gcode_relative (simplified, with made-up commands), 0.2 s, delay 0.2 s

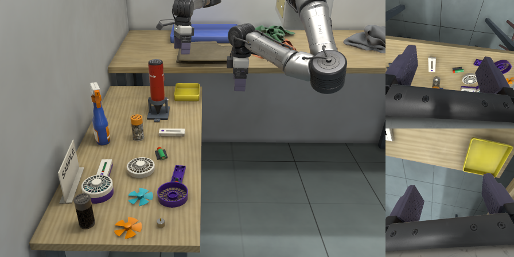R 504 51 284, 6 11 -99, 39 -92 -8, 94. L 261 365 269, 0 0 -100, 0 100 0, 94. Base. Camera 335 1641 830, 7 -86 -51, -100 -7 -1

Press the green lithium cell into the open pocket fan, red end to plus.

M100 (base) 56.8 3.1 -0.5
